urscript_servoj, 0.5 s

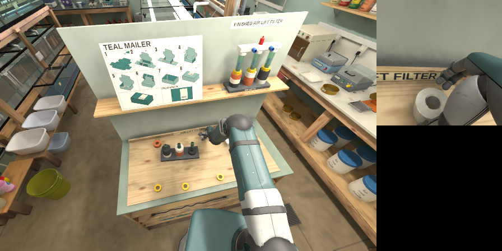R joints -17 73 84 -24 35, 690 229 923, 15 40 -90, 98 -17 8, 68, tips 15 5 124, 21 88 125, 5 88 125. Torso joints 860. Base. Head 14 49. Camera 16 191 1808, 63 15 -76, 23 -97 0
servoj([-0.3006, 1.2720, 1.4636, -0.4275, 0.6032])
rq_move(74)
set_thumb([0.015, 0.005, 0.124])
set_index([0.021, 0.088, 0.125])
set_middle([0.005, 0.088, 0.125])
set_torso([0.860])
set_base([0.000, 0.000, 0.0000])
set_head([0.2359, 0.8636])

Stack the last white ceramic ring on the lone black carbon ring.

servoj([-0.3019, 1.3110, 1.4309, -0.4425, 0.6037])
rq_move(73)
set_thumb([0.015, 0.005, 0.125])
